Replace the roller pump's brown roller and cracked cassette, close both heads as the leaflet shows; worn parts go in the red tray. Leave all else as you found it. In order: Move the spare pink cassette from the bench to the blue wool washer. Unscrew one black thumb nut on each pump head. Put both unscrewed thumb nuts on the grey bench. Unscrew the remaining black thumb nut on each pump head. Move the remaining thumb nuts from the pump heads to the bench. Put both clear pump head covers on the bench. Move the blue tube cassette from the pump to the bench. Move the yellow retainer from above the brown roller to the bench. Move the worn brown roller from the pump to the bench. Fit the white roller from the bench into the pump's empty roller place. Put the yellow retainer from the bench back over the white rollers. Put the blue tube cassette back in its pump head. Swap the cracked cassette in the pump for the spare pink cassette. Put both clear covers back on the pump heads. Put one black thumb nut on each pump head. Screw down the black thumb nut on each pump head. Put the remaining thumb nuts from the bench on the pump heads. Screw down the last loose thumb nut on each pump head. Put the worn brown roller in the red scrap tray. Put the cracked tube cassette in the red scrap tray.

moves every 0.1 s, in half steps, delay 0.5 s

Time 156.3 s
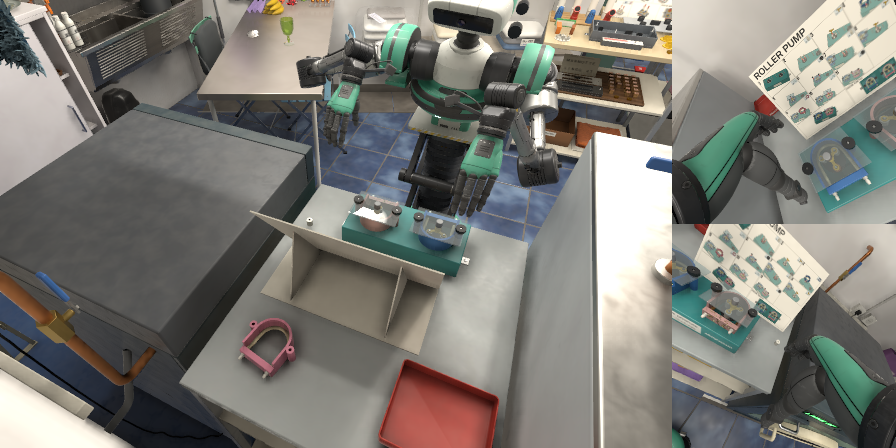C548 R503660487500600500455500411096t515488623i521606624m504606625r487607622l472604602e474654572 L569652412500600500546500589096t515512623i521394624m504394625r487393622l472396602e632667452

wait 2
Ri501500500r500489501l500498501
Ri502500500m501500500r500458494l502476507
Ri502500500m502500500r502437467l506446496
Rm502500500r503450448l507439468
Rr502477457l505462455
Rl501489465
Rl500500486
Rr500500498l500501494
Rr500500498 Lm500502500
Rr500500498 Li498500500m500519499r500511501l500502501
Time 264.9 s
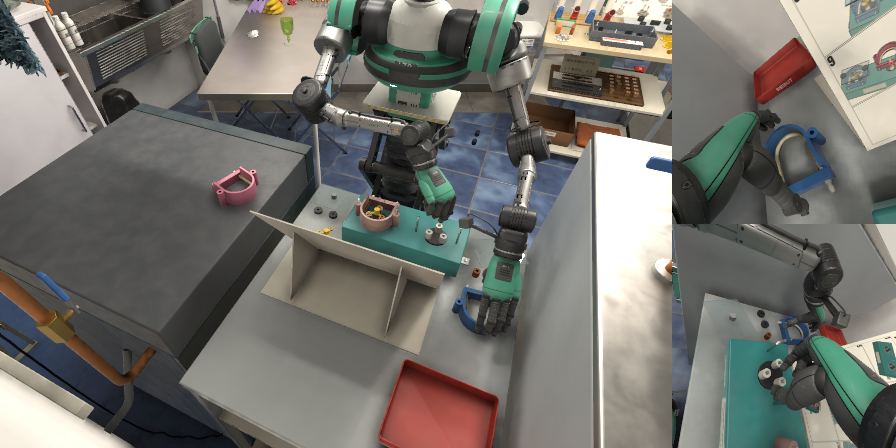C548 R558678422500600500552500415013t516527624i515567626m506543574r491540566l479539560e479638494 L580702367500600500532500595096t515522617i521385618m504384620r488384616l472387596e627659465

R395500518502530501500
R395500518502532501500
R398508518502532501500
R402520518500530500500
R411540516500526500500e468500553
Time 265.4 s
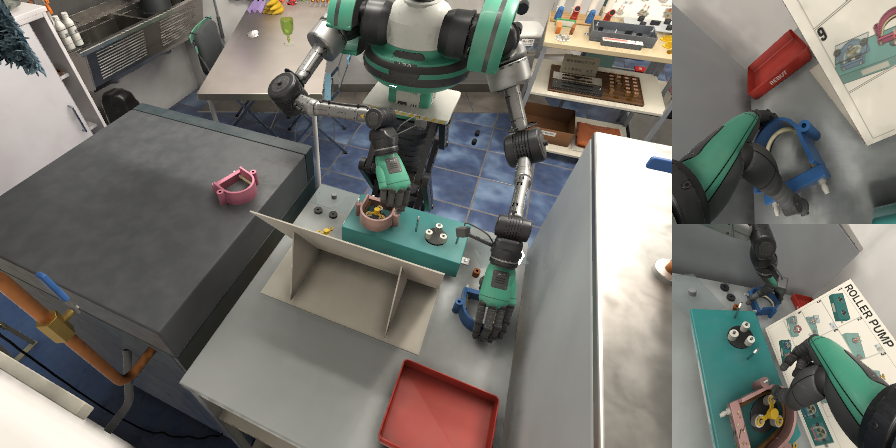C548 R531675427500600499527499404014t515526624i515567626m506544574r491540566l479539560e461638504 L580708367500600500532501595096t515522617i521385618m504384620r488384616l472387596e626660466

R424562513500522500500e478506548
R435576510500518500500e487514541
R444580511500516500500
R453568509500514500500
R466548505500510500500 L500498500
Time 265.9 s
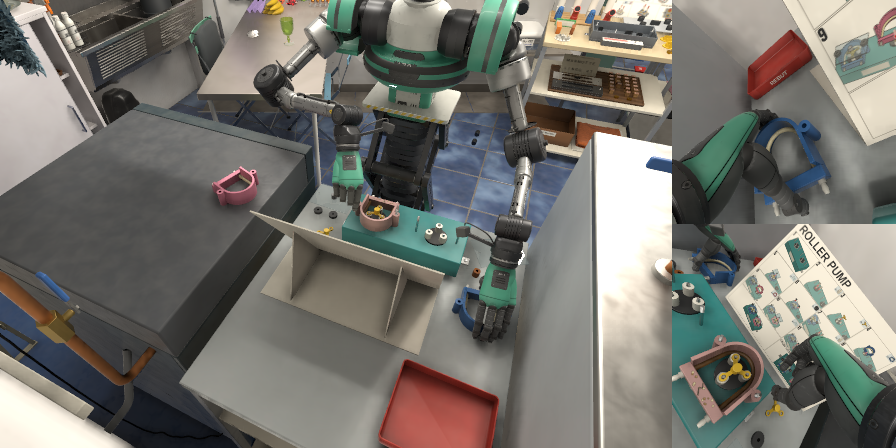C548 R505678432500600500500500400014t515526624i515567626m506544574r491540566l479539560e449638519 L580708367500600499532501595096t515522617i521385618m504384620r488384616l472387596e626660466

R480528502500506500500
R493510500
hold
hold
hold
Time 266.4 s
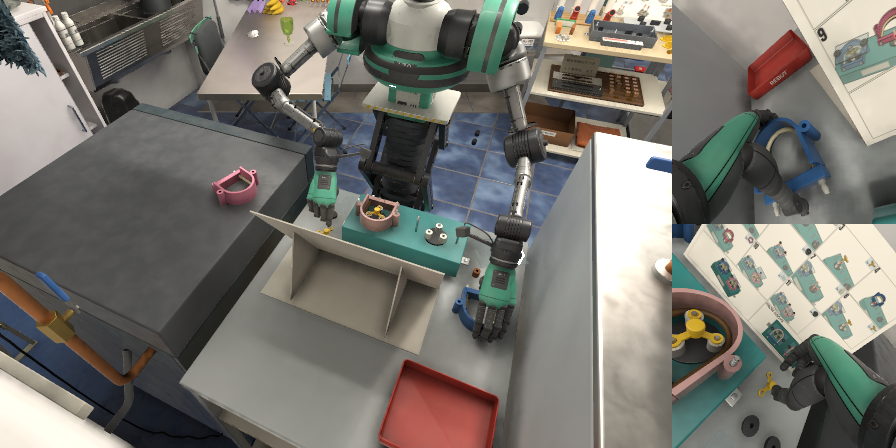C548 R489696434500600500485500401014t515526624i515567626m506544574r491540566l479539560e445641529 L580708367500600499532501595096t515522617i521385618m504384620r488384616l472387596e626660466

Ri500499500 Lt500498502i500502502m500503502r500503502l500503502
Rt501505499i501495499l500500499 Lt500496503i500504503m500505503r500505503l500505504
Rt500501500i500498500l501500500 Li500505503m500505503r500505503
Rl501500500 Lt501495502i500501500m500505503r500505503l500505503
Lt501494503m500505503r500505503l500506504
Lt500498500m500505502r500505502l500505503
Lm500506501r500505501
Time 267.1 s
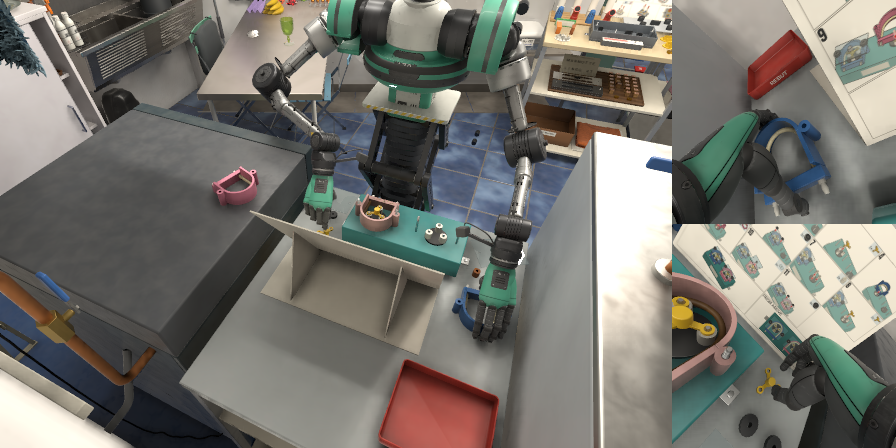C548 R488699435500600500483500401014t515526624i515567626m506544574r491540566l479539560e445642531 L580708367500600499532501595096t515522618i521385619m504385620r488384616l472388596e626660466

Lm500505500r500505500l500502501
Lt500501500m500505500r500506500
Lt500502500m500501500r500502500
R499500502 Lt500495502i500503501m500501501r500499500
Lt500487503i500506502m500503500
